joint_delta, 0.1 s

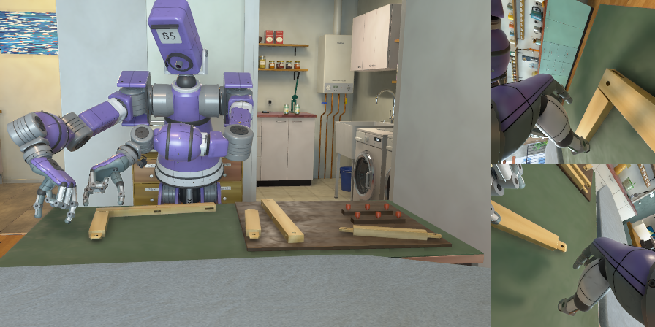R joints 93 31 -36 45 73 -79 -81, 676 -292 927, 24 -17 -96, 27 96 -10, 42, tips 15 8 124, 15 86 125, 6 43 74, -10 40 66. L joints 94 1 -84 91 27 -59 -1, 521 -209 922, 65 7 -76, -10 99 0, 51, tips 15 -2 125, 15 -92 125, 6 -43 74, -10 -40 66. Torso joints 421. Base. Camera 1775 82 1243, -98 8 -17, 8 100 1

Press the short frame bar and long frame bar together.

R499500500501500500500499t499500500i501501500m500500500r500500500 L485499479458436562482501t500500500i499499500m500500499r500500499 B500500500
